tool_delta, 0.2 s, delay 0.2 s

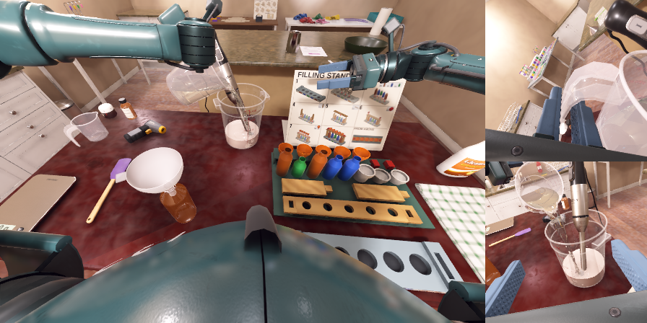R 227 195 483, -91 26 31, 32 0 95, 100. L -168 115 526, -43 15 89, 44 90 6, 12. Base. Head 5 50. Camera 516, 0 76 65, 100 0 0

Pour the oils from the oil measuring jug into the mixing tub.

R500499500 L523502491505501514488 B500500500
